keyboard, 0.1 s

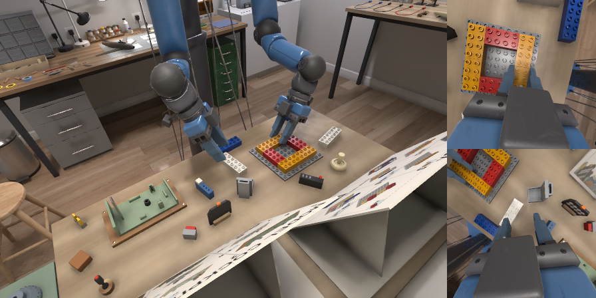R -42 428 489, 45 89 -6, -13 0 -99, 50. L 138 498 611, -41 87 -28, -56 0 83, 30. Base. Camera 530, -5 66 75, 100 8 0

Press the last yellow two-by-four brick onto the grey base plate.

L> f3 x10
